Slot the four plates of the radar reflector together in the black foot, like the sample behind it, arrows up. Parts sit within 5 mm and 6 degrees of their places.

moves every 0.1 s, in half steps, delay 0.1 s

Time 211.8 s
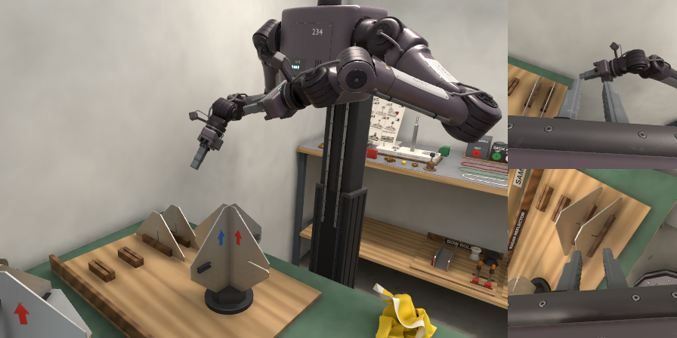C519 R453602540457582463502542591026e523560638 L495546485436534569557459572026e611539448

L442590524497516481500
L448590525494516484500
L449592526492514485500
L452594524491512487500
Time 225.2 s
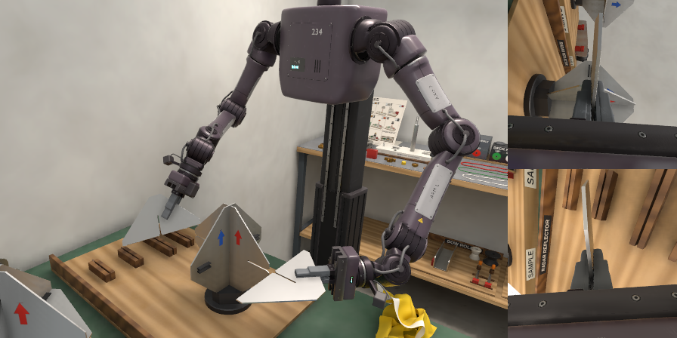C519 R440623489460578452523559577003e481567604 L525622423401500487500400500003e624557475

R513488489468480497500
R513488491468480497500
R513488491469480498500
R515490490469478498500
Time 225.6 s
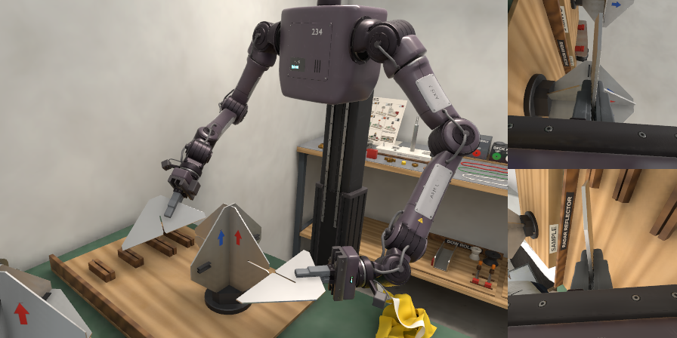C519 R443621486471565429514576564003e482566611 L525622423401500487500400500003e624557475

R515492492469478498500
R514492494468480497500
R516494494468480497500
R518496496469480498500
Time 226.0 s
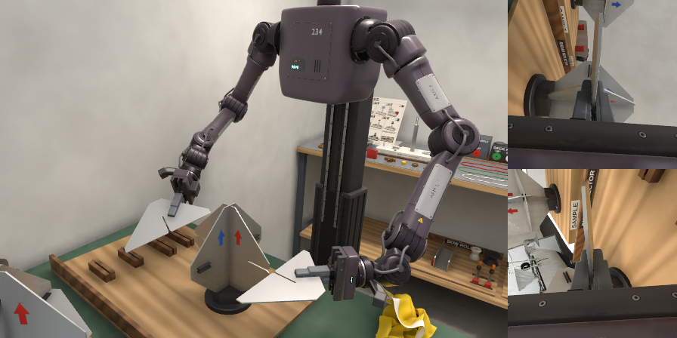C519 R446620484485546413506589546003e482565614 L525622423401500487500400500003e624557475

R518496496469480498500
R518498496469480498500
R520500495469478498500
R522502496467478499500
